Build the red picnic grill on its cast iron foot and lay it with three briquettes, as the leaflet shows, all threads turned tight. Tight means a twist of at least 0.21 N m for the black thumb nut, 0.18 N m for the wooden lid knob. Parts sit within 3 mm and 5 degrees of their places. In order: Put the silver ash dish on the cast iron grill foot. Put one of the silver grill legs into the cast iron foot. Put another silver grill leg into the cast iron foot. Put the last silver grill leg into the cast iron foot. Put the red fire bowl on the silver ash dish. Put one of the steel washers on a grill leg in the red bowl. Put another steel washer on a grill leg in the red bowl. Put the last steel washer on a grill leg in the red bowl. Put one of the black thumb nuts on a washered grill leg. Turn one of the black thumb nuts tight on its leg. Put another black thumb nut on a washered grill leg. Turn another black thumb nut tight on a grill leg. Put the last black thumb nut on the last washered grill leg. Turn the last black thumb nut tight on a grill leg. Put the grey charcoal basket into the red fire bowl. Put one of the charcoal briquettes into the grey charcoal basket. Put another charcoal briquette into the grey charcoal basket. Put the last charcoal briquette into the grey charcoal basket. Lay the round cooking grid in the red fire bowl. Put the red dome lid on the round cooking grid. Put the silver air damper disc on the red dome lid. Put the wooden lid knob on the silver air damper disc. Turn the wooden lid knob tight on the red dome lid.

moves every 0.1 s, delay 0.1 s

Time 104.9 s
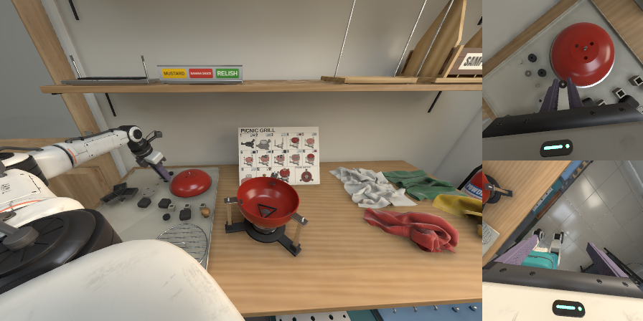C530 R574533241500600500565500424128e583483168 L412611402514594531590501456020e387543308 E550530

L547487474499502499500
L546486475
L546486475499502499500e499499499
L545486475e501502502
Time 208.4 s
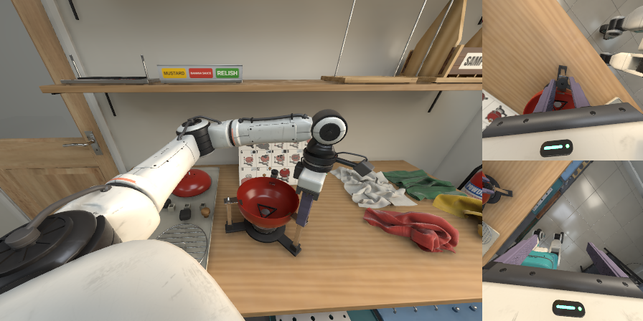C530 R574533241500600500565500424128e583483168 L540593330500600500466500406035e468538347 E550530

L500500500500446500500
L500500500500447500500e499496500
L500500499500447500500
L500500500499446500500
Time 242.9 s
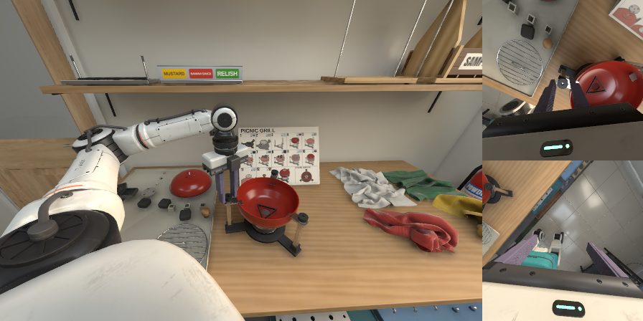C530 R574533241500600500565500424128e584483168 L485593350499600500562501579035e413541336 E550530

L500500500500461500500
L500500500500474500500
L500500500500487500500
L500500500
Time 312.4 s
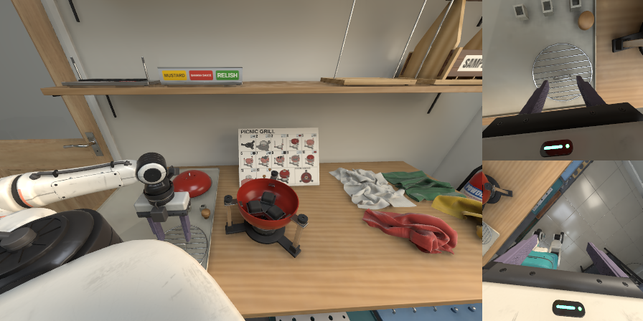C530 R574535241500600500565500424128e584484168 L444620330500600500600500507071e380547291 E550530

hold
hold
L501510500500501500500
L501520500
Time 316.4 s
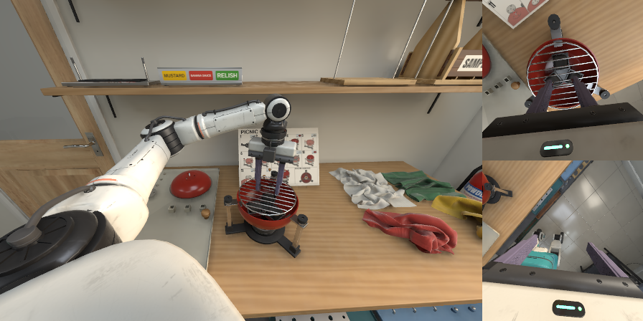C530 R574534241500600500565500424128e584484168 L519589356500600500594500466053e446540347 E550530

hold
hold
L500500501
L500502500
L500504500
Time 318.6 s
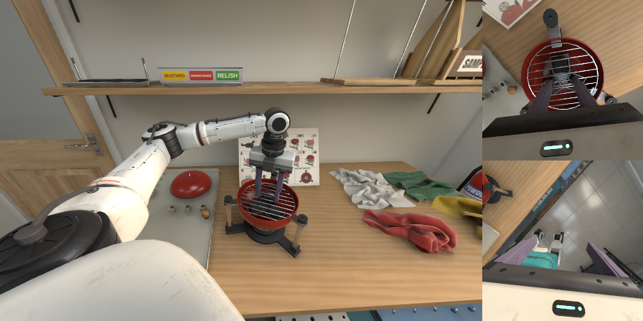C530 R574535241500600500565500424128e584484168 L519597356499600500594501465053e446542347 E550530

hold
hold
L500497500
L500488500
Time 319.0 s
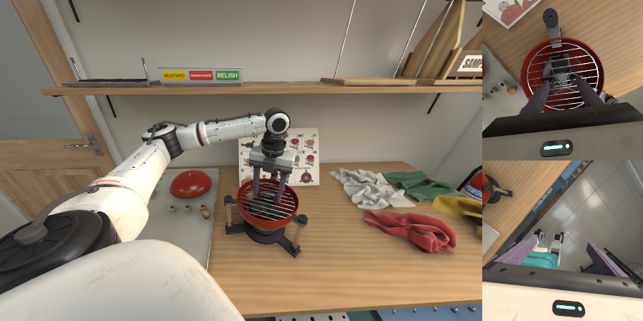C530 R574535241500600500565500424128e584484168 L519597356499600500594501465068e446542347 E550530

L498477501501500500460
L494469505502499499460
L486470511503498498460
L473485520504498498500
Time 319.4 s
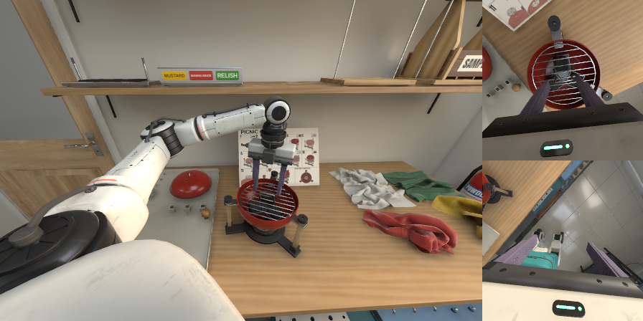C530 R574535241500600500565500424128e584484168 L517586358501600503594500466068e443539347 E550530

L462500527505497499500
L458507529504497499476
L458510529504498499500
L459510529504498499500
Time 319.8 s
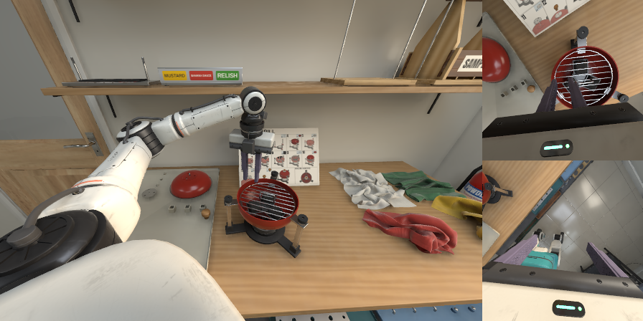C530 R574534241500600500565500424128e584484168 L500586369503600509595500470028e427540343 E550530

L459510528504498499500
L459510529505498499500
L459510529505498499500
L459510529504498499500
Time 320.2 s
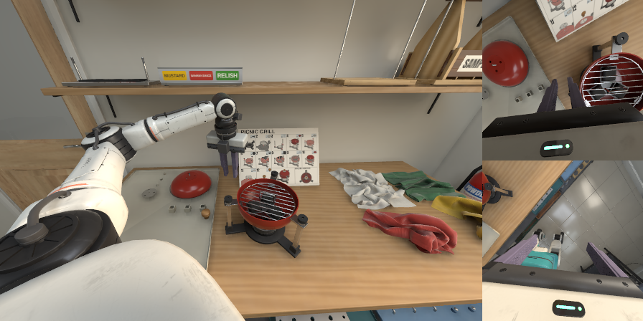C530 R574534241500600500565500424128e584484168 L481590382504599516596500473026e412541335 E550530

L459510529504498499500
L459510529504498499500
L459509529505498499500
L459509529505497499500
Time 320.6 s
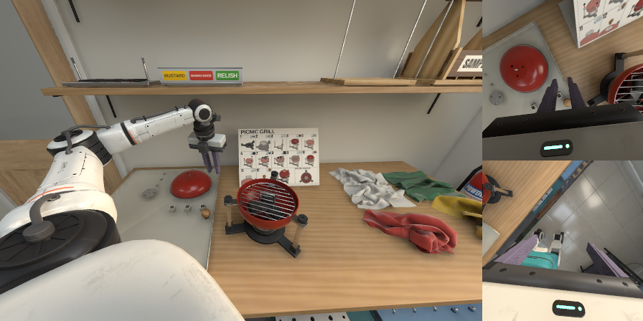C530 R574535241500600500565500424128e584484168 L463595395506597522597500475026e403540329 E550530

L458509529504497499500e488501490
L459510529504498499500e490502492
L460510528505498500500e492501493
L463512526505498500500e494500496
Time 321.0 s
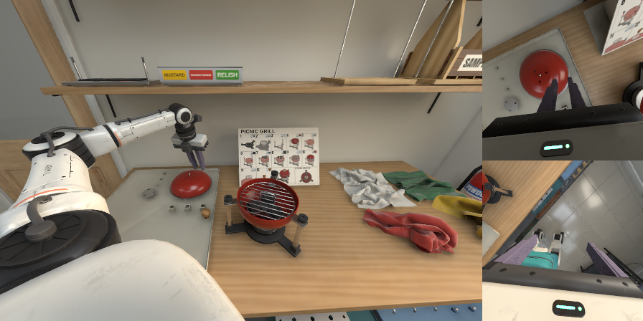C530 R574534241500600500565500424128e584484168 L444599407507596528598499479026e399540325 E550530

L467514523504498499500
L478515516503498499500
L488513509502499500500
L495506503
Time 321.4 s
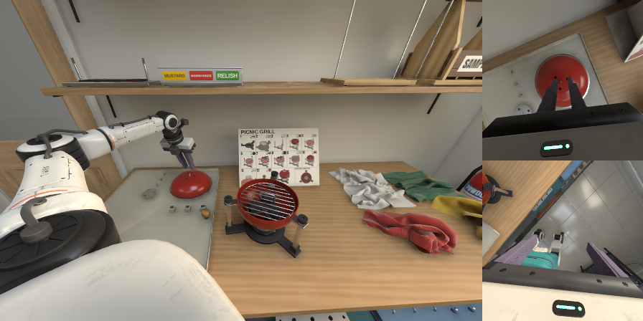C530 R574535241500600500565500424128e584484168 L431606416507594533598499482026e399541324 E550530

L499501500
hold
hold
L501509500
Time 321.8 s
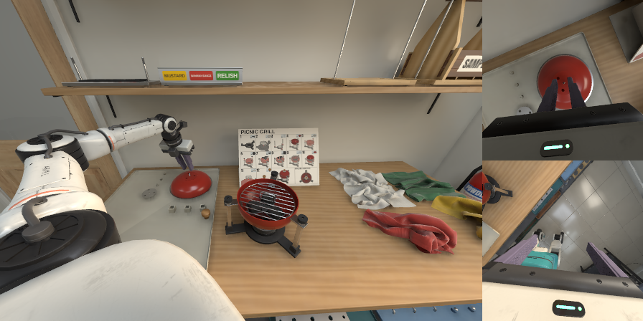C530 R574535241500600500565500424128e584484168 L431606416506594533598500481026e398541324 E550530

L501518499
L501520499
L501517499
L500510499
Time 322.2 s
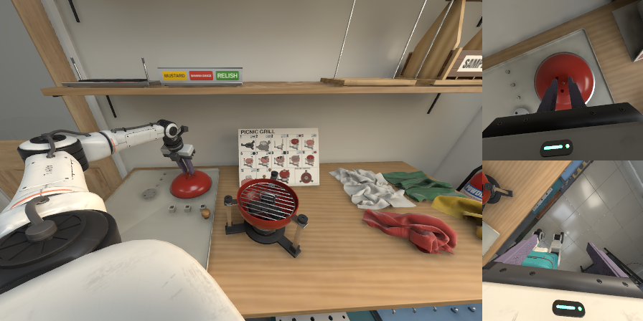C530 R574535241500600500565500424128e584484168 L431614416506594533598500481026e399541324 E550530

hold
L500500500
L500500500500500500474
hold
hold
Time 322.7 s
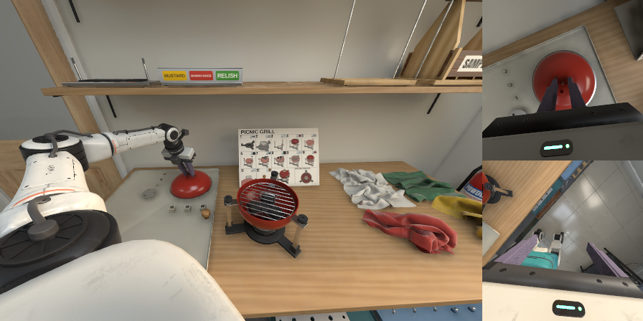C530 R574535241500600500565500424128e584484168 L431615416506594533598500481026e399541324 E550530

hold
hold
hold
L500498500
L500488500500501500500
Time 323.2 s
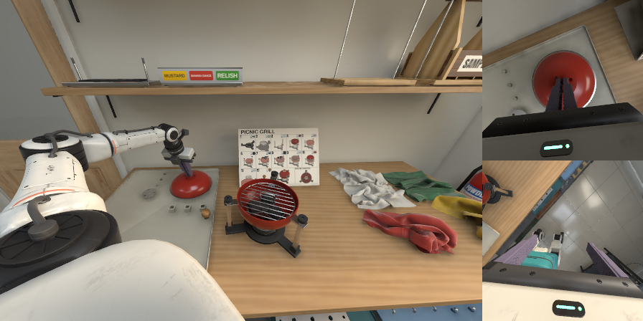C530 R574535241500600500565500424128e584484168 L431615416506594533598500481005e399541324 E550530

L502476499501502500500
L510464494501505500500
L519456488500509500500
L529459481500510500500
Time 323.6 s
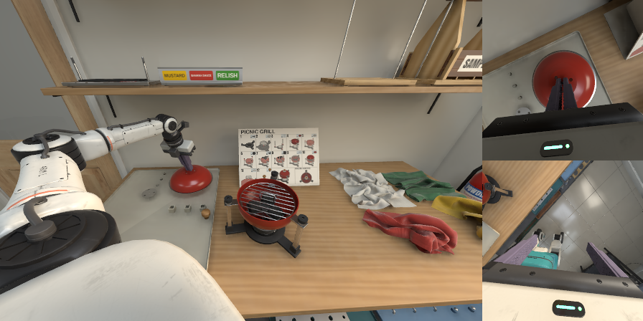C530 R574535241500600500565500424128e584484168 L435601413509594533596500473005e397540323 E550530

L536467476500510500500
L539471473500509499500
L541471473500509499500e502503504
L541471473500510499500e506504506
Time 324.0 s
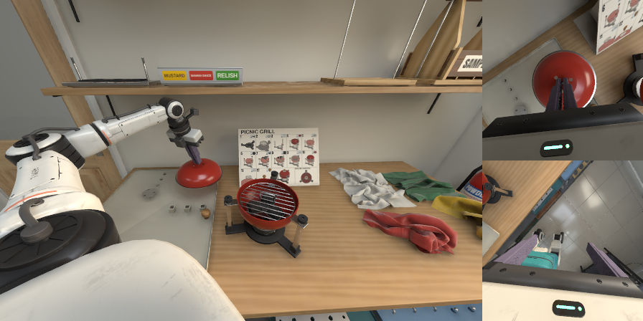C530 R574535241500600500565500424128e584484168 L452588402513594531592501460005e398540323 E550530

L541471473500510499500
L540471472500510500500
L540471472500510500500
L540472473500509499500
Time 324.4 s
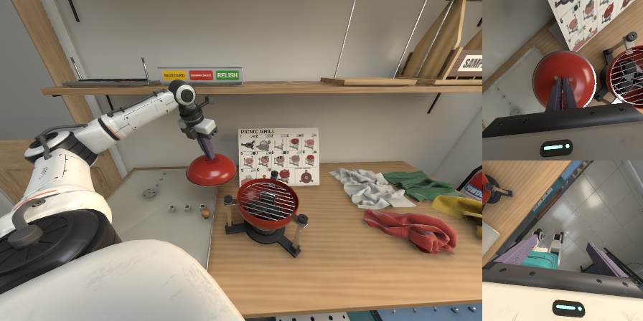C530 R574534241500600500565500424128e584484168 L470575390518594529585501447005e403540328 E550530

L540471473500509499500
L540471472500510500500
L540472472500510500500
L540472473500509499500e530492517
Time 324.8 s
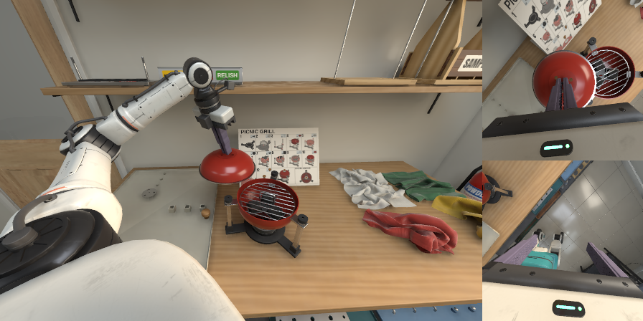C530 R574534241500600500565500424128e584484168 L488562378522594526576501435005e414538336 E550530

L540473473500510499500e530488515
L542478471500511500500
L543488470500513500500
L540506472500515499500
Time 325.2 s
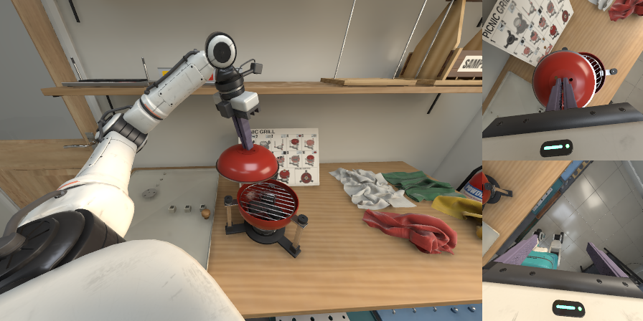C530 R574535241500600500565500424128e584484168 L506554365526594522564501423005e428534343 E550530

L535524475500515499500
L524537482500514500500
L515542489500511500500
L507536494499508499500
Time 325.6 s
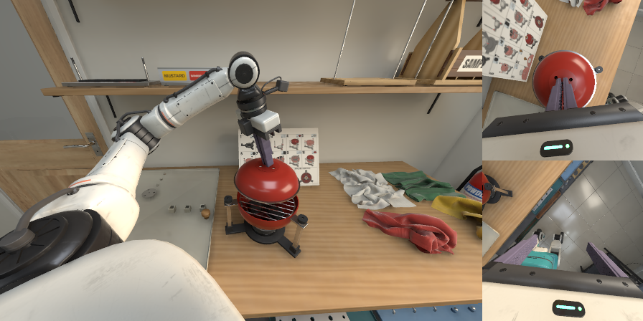C530 R574535241500600500565500424128e584484168 L518569357530594516546501411005e431538344 E550530

L502524497500505500500
L500511499500502500500
hold
hold
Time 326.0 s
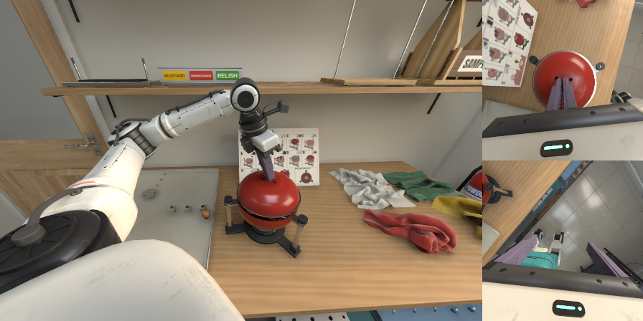C530 R574535241500600500565500424128e584484168 L519575356531594514542500409005e428540343 E550530

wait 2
L500499500
L500501499
L499504499
L498505499
L499504500
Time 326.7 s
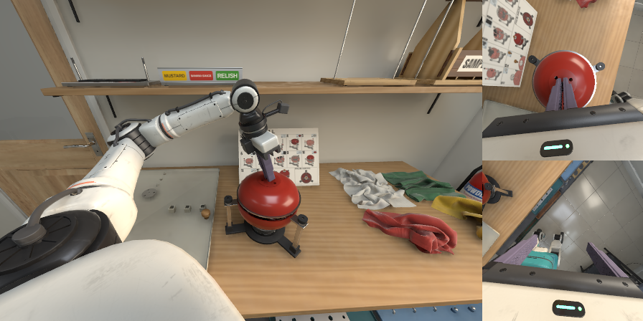C530 R574535241500600500565500424128e584484168 L519577356531594514542500409005e428540343 E550530

L500504500
L500505500
L499505499
L499503499
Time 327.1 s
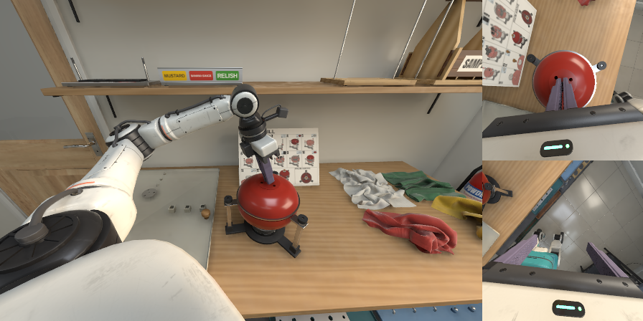C530 R574535241500600500565500424128e584484168 L519579356531594514542500409005e427541343 E550530

hold
hold
L500500500500500500515
hold
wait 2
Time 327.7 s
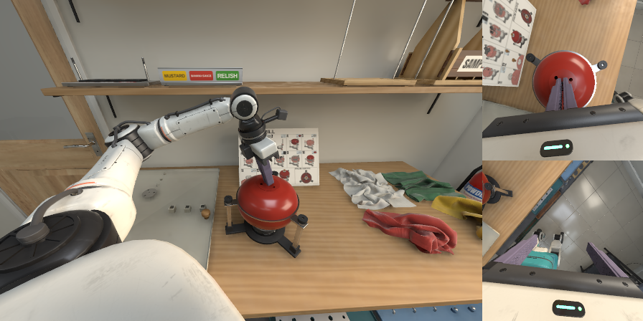C530 R574535241500600500565500424128e584484168 L519580356531594514542500409010e427541343 E550530

hold
hold
L500495500500499500500
L499484500
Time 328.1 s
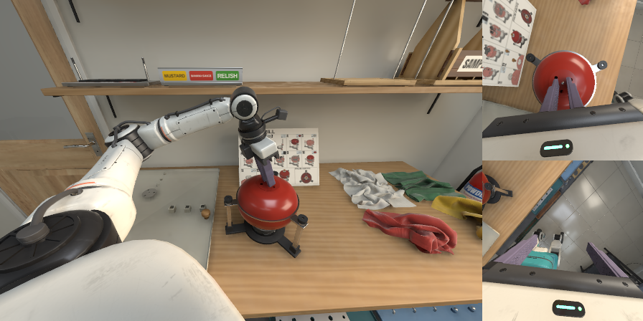C530 R574535241500600500565500424128e584484168 L519579356531594515543500410020e427541343 E550530

L487484502500498502540
L467497505499495503540
L453510507498494503540
L448515508498494503540
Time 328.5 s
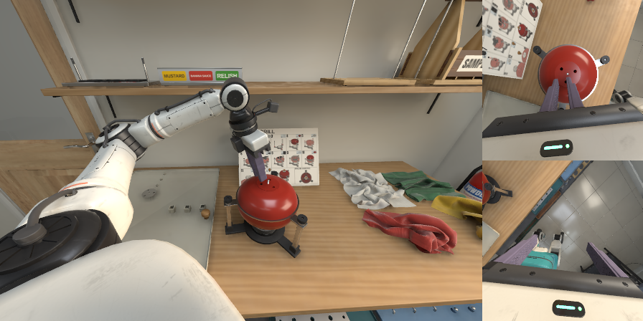C530 R574535241500600500565500424128e584484168 L506577358527595515548500412021e418540339 E550530

L448517507498494503540
L448517507498494504533
L447517507498494504500e464498471
L448517508498494503500e467500469
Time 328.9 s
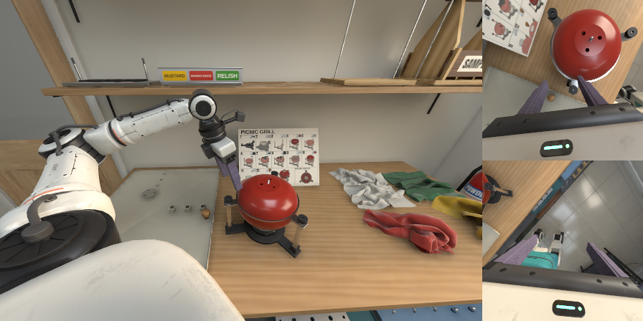C530 R574535241500600500565500424128e584484168 L483585361521597515556500417076e400539326 E550530

L448517509498494503500e472501470
L449517510498494503500e476498470
L449517512498494503500e480495472
L449517513498494504500e485497477
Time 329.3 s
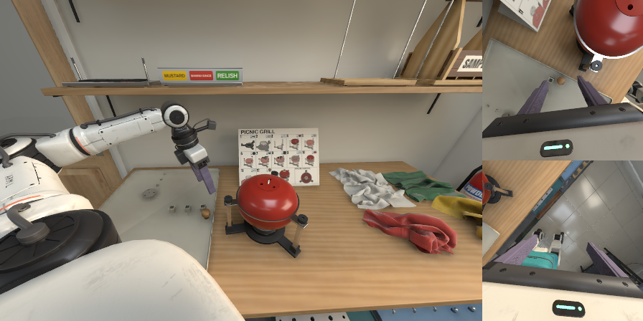C530 R574535241500600500565500424128e584484168 L459592365516598513564500423076e389539312 E550530

L450517515498494504500
L451518518498494503500
L452518519497494503500
L453517521497494503500
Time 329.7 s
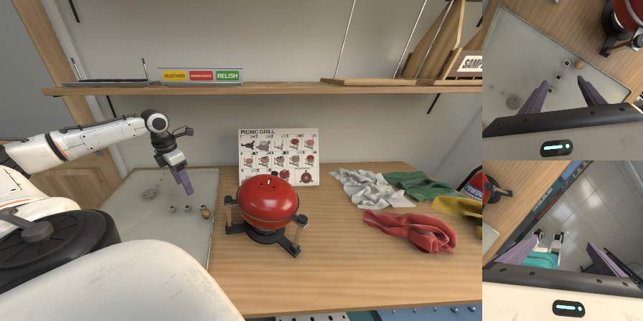C530 R574535241500600500565500424128e584484168 L437601372511599510570499429076e385537305 E550530

L453516523498494503500e500500500
L453516523498494503500e502502504
L454517524498494503500e505504510
L455517525498494503500
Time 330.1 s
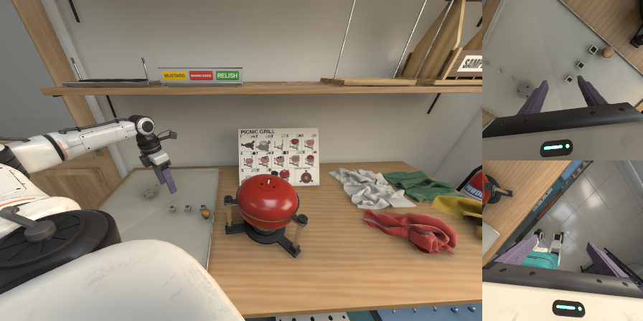C530 R574535241500600500565500424128e584484168 L416608382506600506577499436076e386538307 E550530

L456517526498494503500
L455517525498494503500
L457517524498494503500
L459519523498494503500
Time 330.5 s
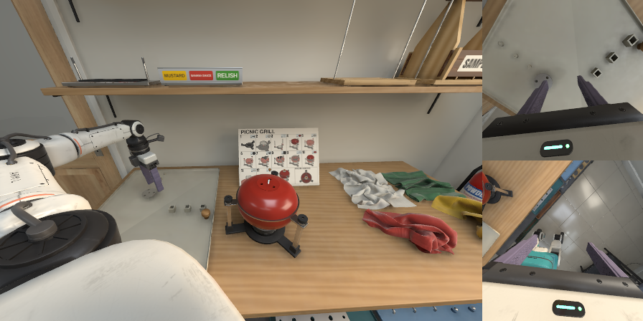C530 R574534241500600500565500424128e584484168 L393617394503600502583499444076e392539317 E550530

L467519518499495503500
L478518512499496502500
L488512506
L496505503
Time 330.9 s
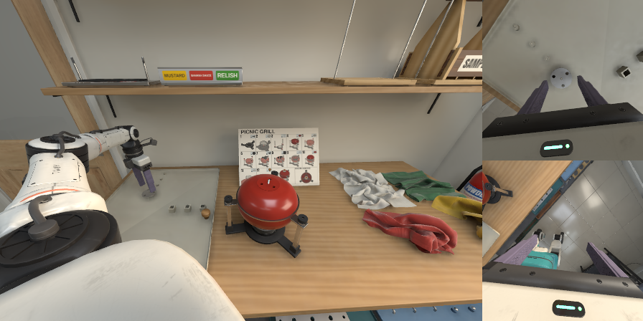C530 R574534241500600500565500424128e584484168 L384623398501600500585499448076e400542326 E550530

hold
hold
hold
L501508500
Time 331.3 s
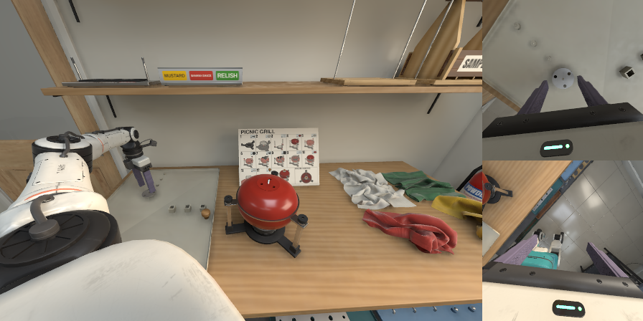C530 R574534241500600500565500424128e584484168 L384623398500600500585500448076e400542326 E550530

L501516500
L501517500
L500514499
L500508500
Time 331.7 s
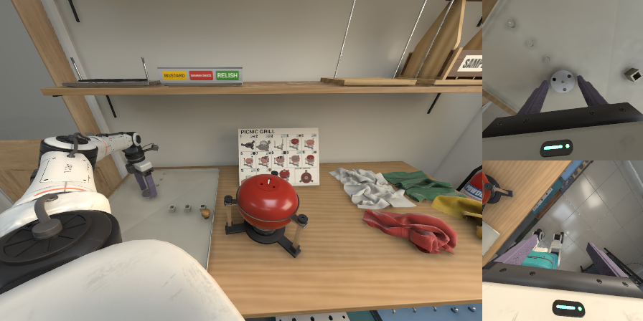C530 R574534241500600500565500424128e584484168 L385630398500600500585500448076e402543327 E550530

L500503500
hold
L500500500500499501476
hold
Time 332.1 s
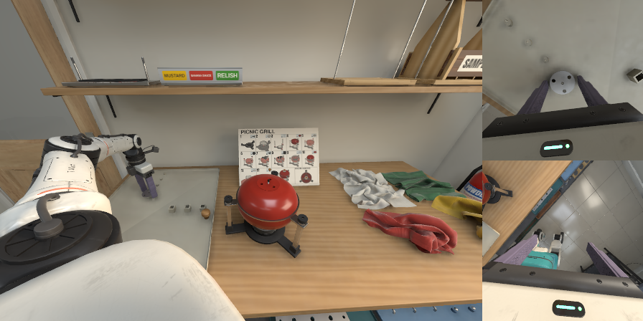C530 R574534241500600500565500424128e584484168 L385631398500600500586500448076e402543328 E550530

L500499500500500500500
hold
L500500500
hold
L500498500
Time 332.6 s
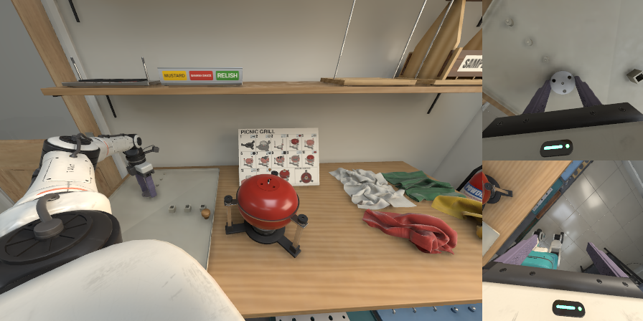C530 R574534241500600500565500424128e584484168 L385631398500600500586500448062e402543327 E550530

L500490500
L503481499500501500500
L515476495500504500500
L528474491500507500500
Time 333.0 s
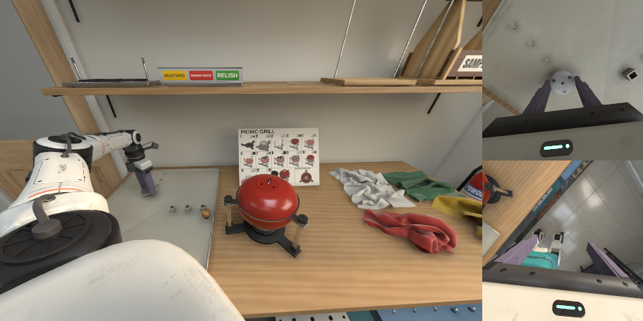C530 R574534241500600500565500424128e584484168 L388624397500600500584501446062e398541324 E550530

L537476487500509500500
L543480485499509499500
L546482484499509499500e492500491
L547482485499509499500
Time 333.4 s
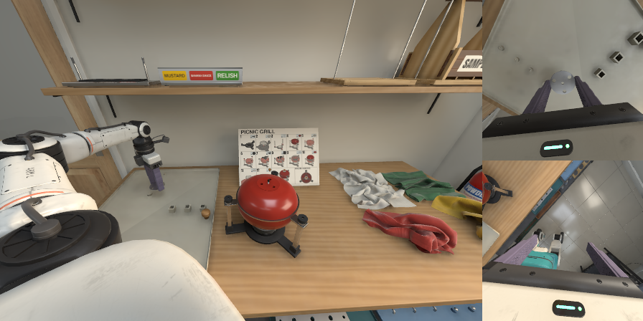C530 R574535241500600500565500424128e584484168 L406614391499600501576501435062e393539317 E550530

L547482485499509499500
L547483484499508500500
L547482484499508499500
L546482485499509499500
